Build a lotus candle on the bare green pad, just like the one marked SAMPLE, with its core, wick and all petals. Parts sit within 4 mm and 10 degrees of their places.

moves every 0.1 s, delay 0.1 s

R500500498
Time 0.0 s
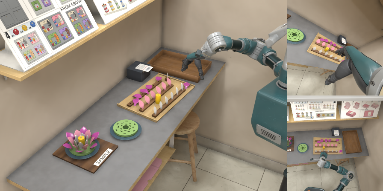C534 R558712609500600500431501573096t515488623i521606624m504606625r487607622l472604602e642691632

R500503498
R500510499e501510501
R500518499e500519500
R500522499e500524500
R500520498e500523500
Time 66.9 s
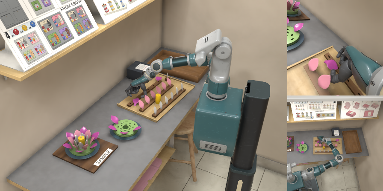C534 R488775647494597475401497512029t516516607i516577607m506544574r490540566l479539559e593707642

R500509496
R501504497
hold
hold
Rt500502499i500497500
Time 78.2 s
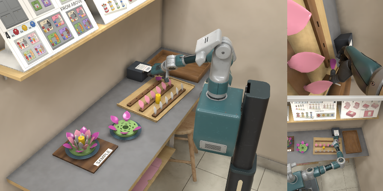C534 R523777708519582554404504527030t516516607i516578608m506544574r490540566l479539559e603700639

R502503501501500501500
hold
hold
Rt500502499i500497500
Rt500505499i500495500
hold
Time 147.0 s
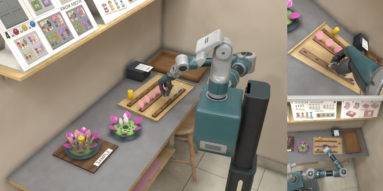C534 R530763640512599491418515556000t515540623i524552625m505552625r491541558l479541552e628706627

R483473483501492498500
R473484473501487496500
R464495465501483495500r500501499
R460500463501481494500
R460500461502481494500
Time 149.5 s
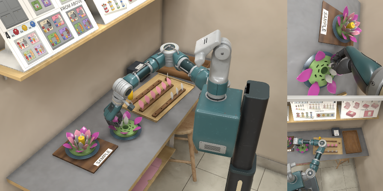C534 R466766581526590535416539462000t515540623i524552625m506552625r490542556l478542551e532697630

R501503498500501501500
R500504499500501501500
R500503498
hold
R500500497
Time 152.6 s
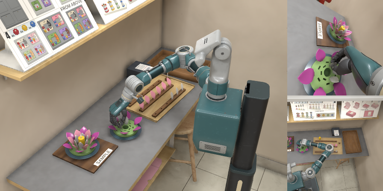C534 R468770583507600503410508457002t515537624i524554625m506555625r490543556l478542551e553705640

R500498499i500504500r500498504
R499490498t500499500r500499504l501498505
R497479497m500501500r500498507l500499503e497490499
R497470497r500499505l501498505e498486500
R500466500500502500500r500500503l500499504
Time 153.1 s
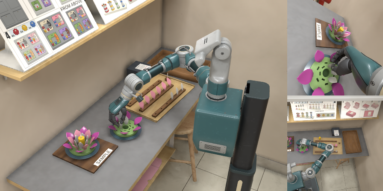C534 R467766583507600503410508457007t514536624i524558625m506558625r490541560l479540555e552703640

R509471508500505500500t501499501m500501501r500500502
R519478518500508500500r500500502
R530489529501512499500l500500501
R536495536501515499500
R539499538500516499500r500500501
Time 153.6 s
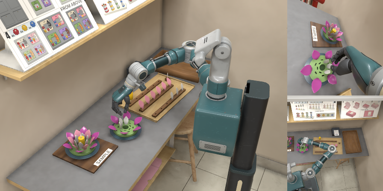C534 R474753590508600503406508468009t515535625i524558625m506559626r490540565l478539559e562699642

R540500539500517498500t500498500i499503500m500502500
R540500538500517498500
R539500538500517498500i500502500
R539500539500516499500t500498500i500502500m500502500
R539500539501516499500
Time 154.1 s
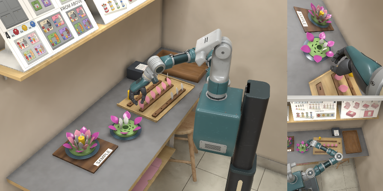C534 R494753610510600499401510497013t515533625i523561625m506561626r490540566l478539559e591700642

R540499539501517498500
R540499539500517498500
R539500539500517499500
R539500539500516499500
R539499539500516499500
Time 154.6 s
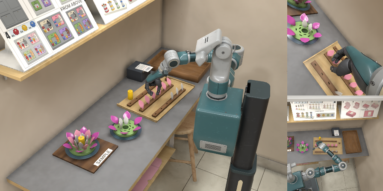C534 R515753631511599496404512527016t515531625i523562625m506562626r490540566l478539559e616701634

R539500539500516498500
R537501536500516498500
R532505531500514499500
R523517521500509500500
R513527511500505500500
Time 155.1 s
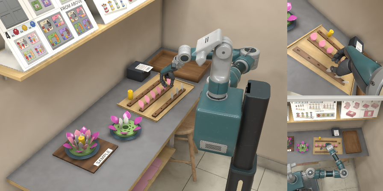C534 R534754650511599492416514552016t515531625i523562625m506562626r490540566l478539559e631700625

R505521503
R501509500
hold
hold
R500503498500500499500
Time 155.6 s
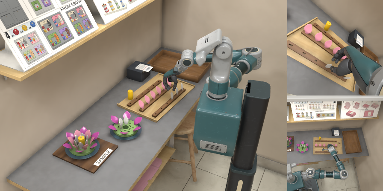C534 R538762653511599492418514556016t515531625i523562625m506562626r490540566l478539559e633699623

R500507498
R500510498
R501512498
R501513498
R502512498
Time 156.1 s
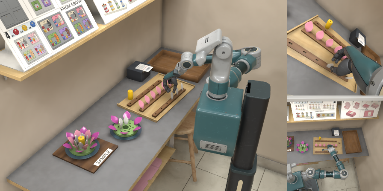C534 R538766653512599491418515556016t515531625i523562625m506562626r490540566l478539559e632699624

R501509498
R501507498
R500503498500500500500
hold
Rt500504500i500498500m500497500
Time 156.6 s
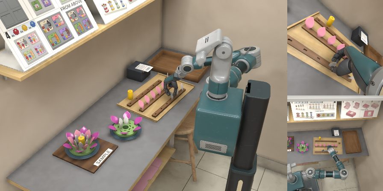C534 R539771652512599491418515556016t515531625i523562625m506562626r490540566l478539559e632698624

Rt500506500i500496500m500494500
R500500499t500506500i500496500
Rt500506499i500496500m500494499
Rt500506500i500496500m500494500
Rt500505500i500495500m500495500
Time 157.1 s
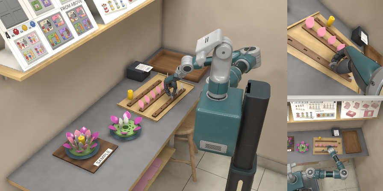C534 R539771652512599491418515556005t515538625i523558625m506556625r490540566l478539559e631698624

R500499499t500499500i500495500m500498500
R500497499i500495500m500500499
R500495499t500507498i500499499m500496498
R500491499t501517495i499497498m499493497r500500498l501500498
R500487499t502524491i498494497m499489495r500500497
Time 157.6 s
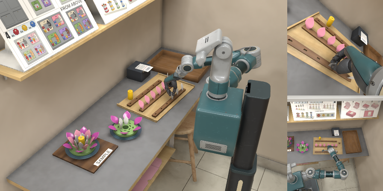C534 R539770652512599491418515556000t515538625i524553626m506553625r490540566l478539559e632698624

R500485499t502523490i498491496m499489494l501501497
R499484499i498489496m499488494r500500497
R499490499t502521491r500500497l501500498
Ri497490496l500500498
R500499499r500500497l500500498
